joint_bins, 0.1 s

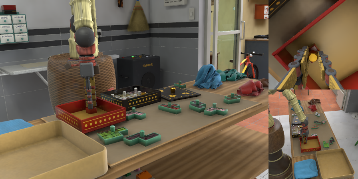R joints 50 14 42 99 0 25 -82, 338 -361 72, -1 1 -100, 53 -85 -1, 20. Torso joints 273. Base. Camera 1042 -1245 398, -47 85 -24, 88 47 -4

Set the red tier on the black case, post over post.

128 124 126 130 128 132 128 1 128 128 128 128
